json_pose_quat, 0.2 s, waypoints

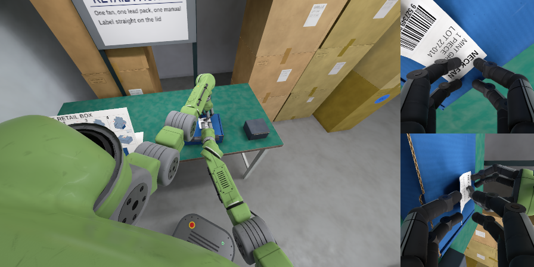R 568 231 130, 77 46 -44, 38 23 90, 14, tips 19 -15 146, 18 15 146, -18 15 146, -18 -15 147. L 666 286 99, 2 1 -100, 25 97 1, 16, tips 18 16 145, 18 -16 146, -18 -15 146, -18 16 146. Base. Camera 95 32 788, 52 26 -81, 44 -90 0
{"right": {"position": [0.568, 0.231, 0.130], "rotation": [0.264, 0.419, 0.737, 0.459], "gripper": 0.014, "thumb": [0.019, -0.015, 0.146], "index": [0.018, 0.015, 0.146], "middle": [-0.018, 0.015, 0.146], "ring": [-0.018, -0.015, 0.147]}, "left": {"position": [0.666, 0.286, 0.099], "rotation": [0.008, 0.125, 0.992, 0.004], "gripper": 0.016, "thumb": [0.018, 0.016, 0.145], "index": [0.018, -0.016, 0.146], "middle": [-0.018, -0.015, 0.146], "ring": [-0.018, 0.016, 0.146]}, "base": [0.000, 0.000, 0.000]}

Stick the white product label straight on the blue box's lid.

{"right": {"position": [0.567, 0.230, 0.130]}, "left": {"position": [0.661, 0.285, 0.086], "rotation": [0.000, 0.125, 0.992, -0.002], "gripper": 0.018, "thumb": [0.018, 0.017, 0.146], "index": [0.018, -0.017, 0.147], "middle": [-0.018, -0.017, 0.146]}}
